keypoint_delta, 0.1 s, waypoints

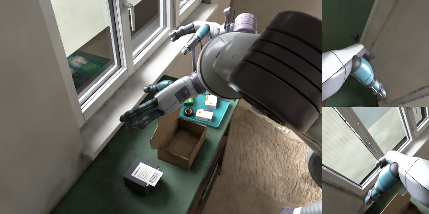R 61 600 1017, -87 41 -29, -29 8 95, 119, tips 21 -14 152, 30 130 154, 6 130 155. L -77 567 626, -80 51 33, 38 0 93, 119, tips 21 14 152, 30 -130 154, 6 -130 154. Camera 1886, -1 68 73, 100 2 0

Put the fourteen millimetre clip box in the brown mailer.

R500499500501501499500500499i498500500m500490500 L500500500500499499501499499t500500500i500500500m500500500
